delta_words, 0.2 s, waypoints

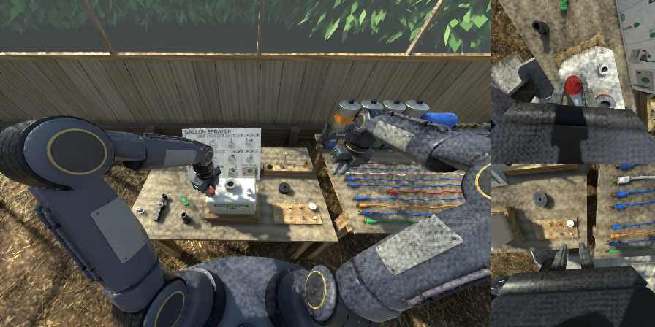R 355 491 388, -1 100 0, 100 1 0, 22. L -145 593 365, 1 100 0, 49 0 87, 30. Base. Head 0 49. Camera 797, 0 75 66, 100 0 0

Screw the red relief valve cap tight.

R right 0 L right 0 cw 29 close 29 B500500500
